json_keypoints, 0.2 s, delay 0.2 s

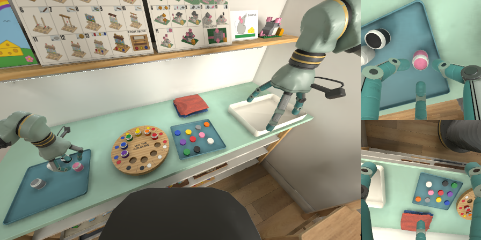R 423 -305 1114, 0 0 -100, 0 100 0, 142, tips 0 -82 147, 71 41 147, -71 41 147. L 389 486 856, 0 0 -100, 53 -85 0, 41, tips 0 29 146, 25 -14 147, -25 -14 146. Base. Camera 107 0 1380, 72 -1 -69, -1 -100 0
{"right": {"points": [423.2, -305.1, 1234.1, 423.0, -386.1, 1114.0, 423.0, -224.0, 1114.1], "thumb": [0.0, -81.8, 146.7], "index": [70.7, 40.8, 146.7], "middle": [-70.7, 40.8, 146.7]}, "left": {"points": [388.8, 485.6, 975.5, 405.1, 459.6, 855.5, 372.7, 511.5, 855.5], "thumb": [0.0, 28.6, 146.3], "index": [24.6, -14.1, 146.7], "middle": [-24.8, -14.4, 146.4]}, "base": [0.0, 0.0, 0.000]}

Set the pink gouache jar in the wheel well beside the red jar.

{"right": {"points": [423.1, -304.9, 1234.2, 422.8, -385.9, 1114.2, 422.7, -223.8, 1114.3]}, "left": {"points": [388.8, 485.6, 939.8, 405.2, 459.5, 819.8, 372.6, 511.7, 819.8], "thumb": [0.0, 28.9, 146.4], "index": [24.9, -14.4, 146.8], "middle": [-25.5, -14.6, 146.7]}, "base": [0.2, 0.0, 0.000]}
